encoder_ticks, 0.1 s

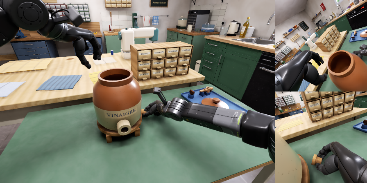R joints 103 19 -110 65 -113 24 -76, 741 -6 20, 17 70 -69, 95 -29 -6, 19, tips 15 28 124, 24 62 126, 7 63 125, -10 41 58, -21 40 53. L joints 125 43 -81 85 81 -68 29, 638 186 327, 29 -9 -95, -91 29 -30, 36, tips 15 -21 124, 24 -72 125, 7 -73 125, -10 -40 66, -21 -39 59. Torso joints 165. Base. Camera 188 6 468, 86 5 -50, 5 -100 -1
3219,2262,793,2788,763,2320,1178,19,15,28,124,24,62,126,7,63,125,-10,41,58,-21,40,53,3476,2536,1130,3012,2973,1272,2373,36,15,-21,124,24,-72,125,7,-73,125,-10,-40,66,-21,-39,59,165,0,0,2048

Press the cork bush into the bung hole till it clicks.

3220,2273,794,2751,887,2301,1037,5,16,40,122,23,55,124,6,58,123,-10,41,57,-21,41,52,3476,2536,1130,3012,2973,1272,2373,36,15,-22,124,24,-71,125,6,-72,125,-10,-40,66,-21,-39,58,165,0,0,2048
